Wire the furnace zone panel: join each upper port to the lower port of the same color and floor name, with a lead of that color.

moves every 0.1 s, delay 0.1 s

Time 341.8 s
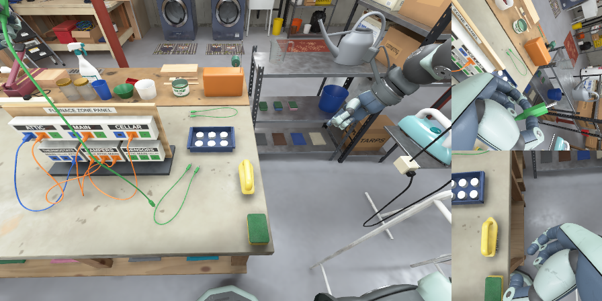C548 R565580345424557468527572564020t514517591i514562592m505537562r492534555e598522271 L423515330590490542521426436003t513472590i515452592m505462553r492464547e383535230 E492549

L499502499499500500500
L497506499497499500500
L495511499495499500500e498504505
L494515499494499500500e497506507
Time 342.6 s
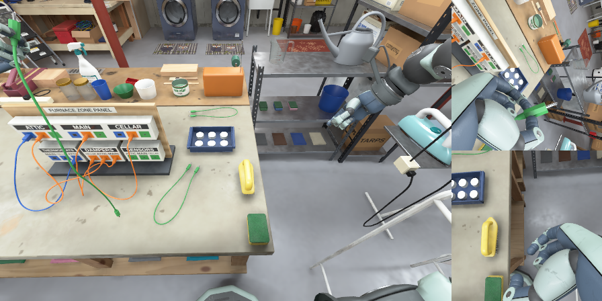C548 R565580345424557468527572564020t514517591i514562592m505537562r492534555e598522271 L419524330589494546523419446003t513472590i515452592m505462553r492464547e381538232 E492549

L500513498e495511502
L501511499t502496499i501505497e496509502
L501507499e497507502
L500503498
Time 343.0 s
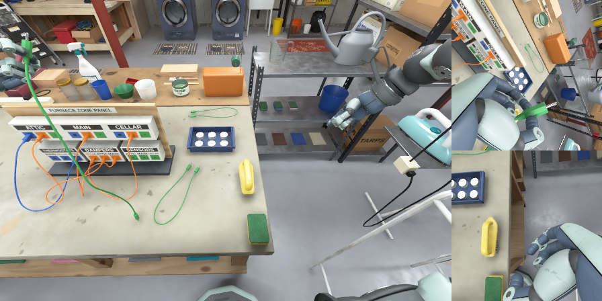C548 R565580345424557468527572564020t514517591i514562592m505537562r492534555e598522271 L419531331589495546522418447003t514473590i515452592m505462553r492464547e379543233 E492549

L500497498
L501492498
L501489499
L501487499
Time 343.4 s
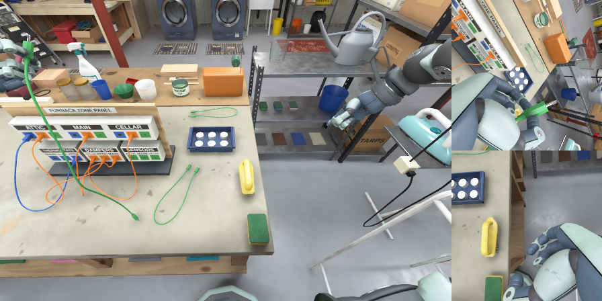C548 R565580345424557468527572564020t514517591i514562592m505537562r492534555e598522271 L419530330589495546522418447003t514473590i516452592m505462553r492464547e379543234 E492549

L501487499
L500487498
L499489498
L499492499
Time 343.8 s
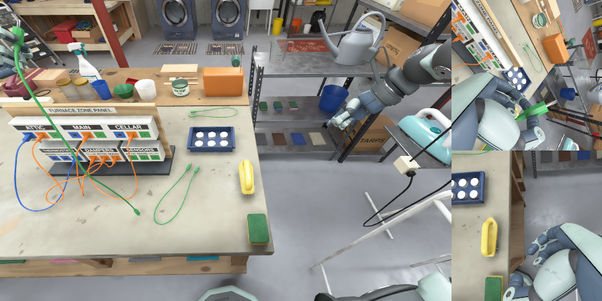C548 R565580345424557468527572564020t514517591i514562592m505537562r492534555e598522271 L419525330589495546522418447003t514473590i516452592m505462553r492464547e381539235 E492549

L496499499
L493507498
L489515497
L484522497
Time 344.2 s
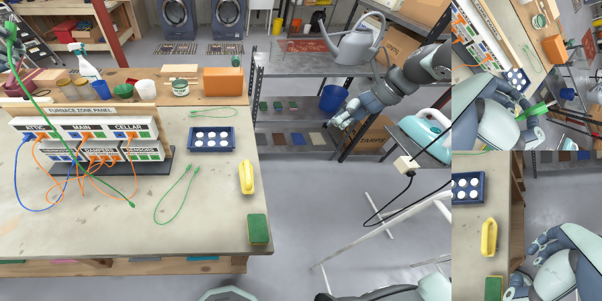C548 R565580345424557468527572564020t514517591i514562592m505537562r492534555e598522271 L417525330589495546522418447003t514473590i516452592m505462553r492464547e381539234 E492549

L479525497
L474524496
L469523496
L465522496
